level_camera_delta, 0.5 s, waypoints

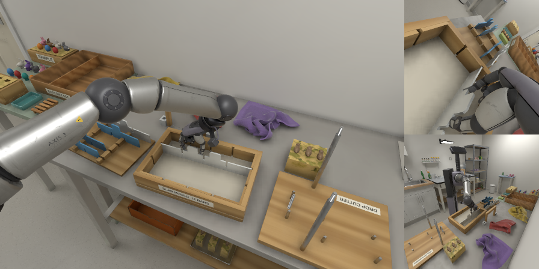R -41 577 556, 1 100 -1, -93 1 36, 31, tips 12 9 105, 12 69 106, 5 36 57, -9 34 51. Base. Camera 651, -1 68 73, 100 2 0

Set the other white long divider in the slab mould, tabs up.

R496476501500500500501t501500500i500501500m500501504r500499505
